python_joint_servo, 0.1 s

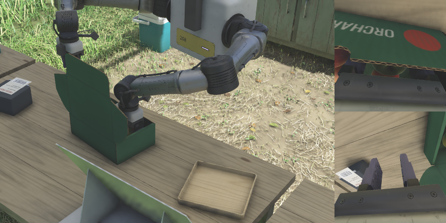R joints 98 39 -90 98 97 -94 58, 541 -183 987, -1 0 -100, -3 100 0, 36. L joints 98 28 -114 100 93 -69 72, 516 112 834, 0 0 -100, -3 100 0, 76. Torso joints 231. Base. Camera 1420 1267 1846, -58 -62 -54, -74 68 1
right.servo_j([1.717, 0.678, -1.580, 1.705, 1.699, -1.642, 1.005])
right.gripper.move(0.036)
left.servo_j([1.705, 0.494, -1.990, 1.750, 1.626, -1.205, 1.251])
left.gripper.move(0.076)
torso.move(0.231)
base.move(0.000, 0.000, 0.000)

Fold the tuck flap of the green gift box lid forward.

right.servo_j([1.733, 0.661, -1.570, 1.684, 1.713, -1.659, 1.004])
left.servo_j([1.720, 0.511, -1.977, 1.776, 1.613, -1.197, 1.221])
